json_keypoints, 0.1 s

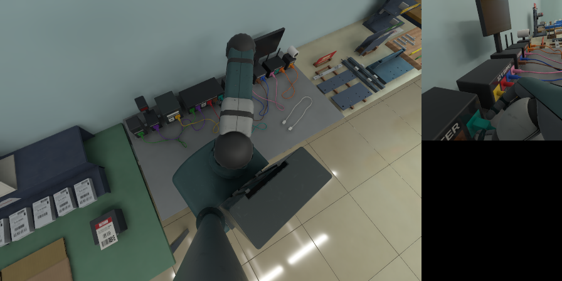R 424 -298 46, 79 -1 -61, 0 -100 1, 11, tips 16 28 124, 16 65 125, 7 44 65. Base. Head -38 69. Camera -15 139 903, 29 -22 -93, -61 -79 0
{"arm": {"points": [328.8, -297.3, 118.6, 424.2, -282.5, 45.6, 424.1, -313.7, 45.8], "thumb": [16.3, 28.2, 124.4], "index": [15.7, 64.9, 125.3], "middle": [6.9, 43.9, 65.5]}, "base": [0.0, 0.0, 0.000], "head": [-0.656, 1.200]}

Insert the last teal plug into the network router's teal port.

{"arm": {"points": [318.9, -295.7, 125.5, 414.5, -282.3, 52.5, 413.8, -314.1, 52.7], "thumb": [15.3, 28.2, 124.4], "index": [15.6, 65.7, 125.3], "middle": [5.9, 43.9, 69.5]}, "base": [-0.1, 0.0, 0.000]}
